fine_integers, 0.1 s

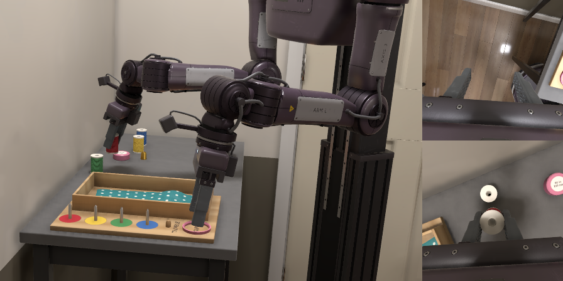R 440 -348 96, 23 -26 -94, -74 -68 1, 32. L 480 279 137, 20 0 -98, -38 -92 -8, 70. Base. Camera 906 1138 522, -44 -86 -26, -89 45 6
43972,-34847,9611,27084,-11877,4766,3218,48031,27905,13714,-30230,6072,-3050,7030,0,0,0

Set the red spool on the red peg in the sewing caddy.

47474,-29500,9571,28430,-9381,5019,2504,48035,27889,13691,-30224,6071,-3041,7030,2,3,2
